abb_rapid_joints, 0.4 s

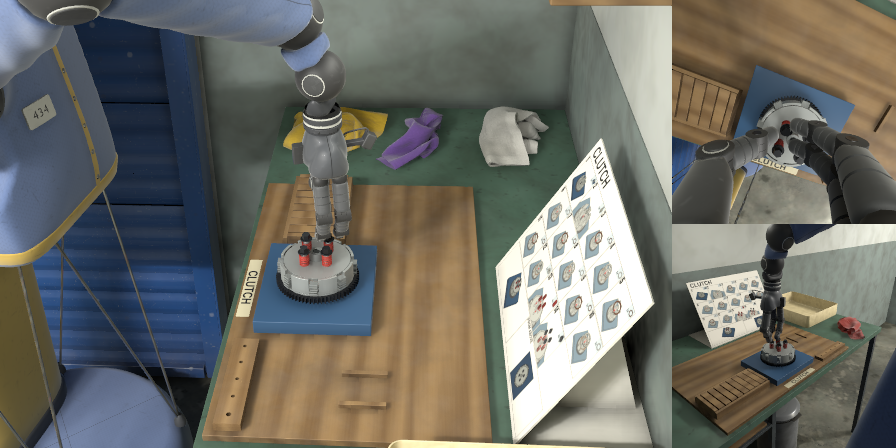R joints 130 23 -126 117 -58 24 -119, 669 -75 941, 1 0 -100, 47 -88 0, 13, tips 0 -18 177, 15 17 178, -15 17 178. Torso joints 553. Base. Camera 1049 -1318 1805, -23 80 -56, 96 26 -3
MoveAbsJ [130.1,23.4,-125.7,116.9,-58.2,24.2,-119.4], vmax, fine, tool0;
g_MoveTo 13.1;
Set_thumb [0.0,-18.5,176.6];
Set_index [15.2,17.0,178.2];
Set_middle [-15.2,17.2,178.3];
Set_torso [552.5];
Set_base [0.0,0.0,0.0];

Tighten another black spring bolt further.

MoveAbsJ [131.8,22.0,-129.7,117.8,-53.6,23.9,-158.4], vmax, fine, tool0;
g_MoveTo 0.0;
Set_thumb [0.0,-10.7,176.6];
Set_index [15.2,9.5,178.2];
Set_middle [-15.2,8.2,178.4];
Set_torso [553.8];
